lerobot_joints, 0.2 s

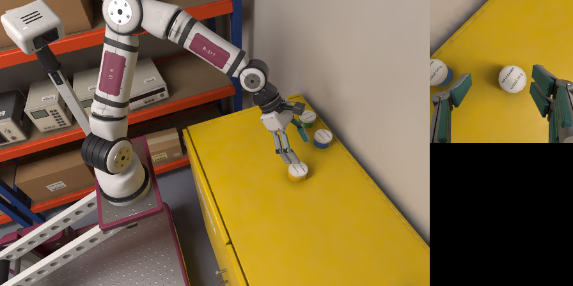R joints 137 -30 110 111 14 26 -153, 842 -202 1016, 35 -50 -79, -81 -59 1, 84. Torso joints 320. Camera 496 -637 1675, 15 63 -76, 94 -32 -8
{"j1.pos": 137.4, "j2.pos": -30.4, "j3.pos": 110.3, "j4.pos": 111.4, "j5.pos": 14.0, "j6.pos": 25.8, "j7.pos": -153.2, "grip.pos": 70, "t1.pos": 319.7}

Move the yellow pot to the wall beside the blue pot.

{"j1.pos": 137.7, "j2.pos": -29.8, "j3.pos": 109.8, "j4.pos": 113.4, "j5.pos": 13.6, "j6.pos": 24.6, "j7.pos": -153.4, "grip.pos": 70, "t1.pos": 319.7}
